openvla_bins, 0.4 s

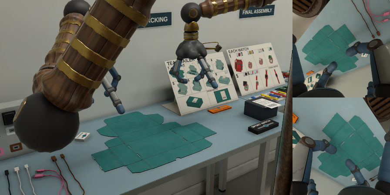R 191 -66 1195, 5 95 32, -87 20 -46, 39, tips 0 -29 163, 146 0 158, 0 29 162, -146 0 158. L -155 5 935, 13 87 48, -80 38 -46, 40, tips 0 30 163, 146 0 158, 0 -29 163, -146 0 157. Base. Camera 590, -4 -94 -34

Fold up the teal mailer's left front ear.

128 128 128 128 128 128 52 128 128 128 128 128 128 128 128 128 128 128 128 126 147 110 118 133 136 52 128 128 128 128 128 128 128 128 128 128 128 128 128 128 128
